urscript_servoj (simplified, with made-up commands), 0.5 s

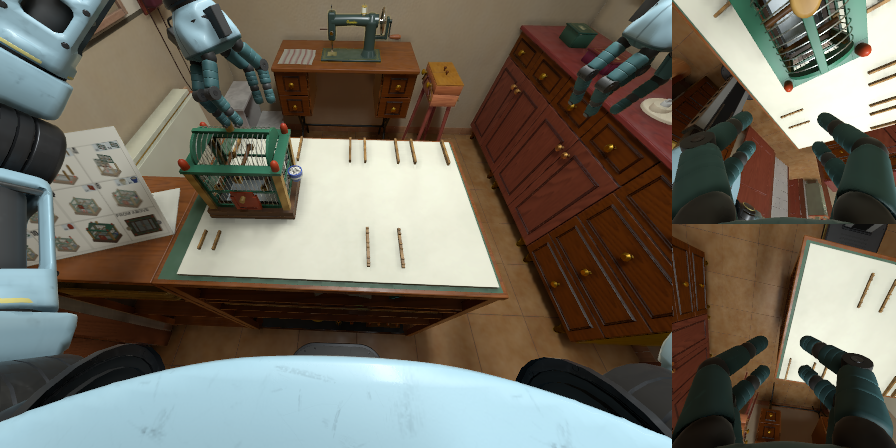R joints 120 52 -100 56 -82 112 83, 524 -440 351, 0 0 -100, -19 98 0, 32, tips 19 -24 131, 19 24 131, -19 24 131, -19 -24 131. L joints 99 35 -69 71 111 -113 -164, 505 169 341, -18 -29 -94, 87 -49 -1, 67, tips 18 43 131, 19 -41 132, -19 -41 132, -19 41 132. Torso joints 736. Base. Head 2 57. Camera 125 1 562, 54 2 -84, 3 -100 0
right: servoj([2.1029, 0.9013, -1.7522, 0.9841, -1.4314, 1.9489, 1.4553])
right: rq_move(181)
right: set_thumb([0.019, -0.024, 0.131])
right: set_index([0.019, 0.024, 0.131])
right: set_middle([-0.019, 0.024, 0.131])
right: set_ring([-0.019, -0.024, 0.131])
left: servoj([1.7348, 0.6168, -1.2123, 1.2325, 1.9289, -1.9777, -2.8572])
left: rq_move(102)
left: set_thumb([0.018, 0.043, 0.131])
left: set_index([0.019, -0.041, 0.132])
left: set_middle([-0.019, -0.041, 0.132])
left: set_ring([-0.019, 0.041, 0.132])
set_torso([0.736])
set_base([0.000, 0.000, 0.0000])
set_head([0.0292, 0.9998])

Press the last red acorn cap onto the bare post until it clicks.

right: servoj([2.1002, 0.9015, -1.7526, 0.9847, -1.4313, 1.9460, 1.4557])
right: set_index([0.019, 0.025, 0.131])
left: servoj([1.8457, 0.6429, -1.2346, 1.3350, 2.0650, -1.9951, -2.7173])
left: rq_move(73)
left: set_thumb([0.018, 0.048, 0.131])
left: set_index([0.019, -0.048, 0.131])
left: set_middle([-0.019, -0.048, 0.131])
left: set_ring([-0.019, 0.048, 0.131])
set_torso([0.737])
set_base([0.000, 0.000, -0.0001])
set_head([0.0263, 0.9998])
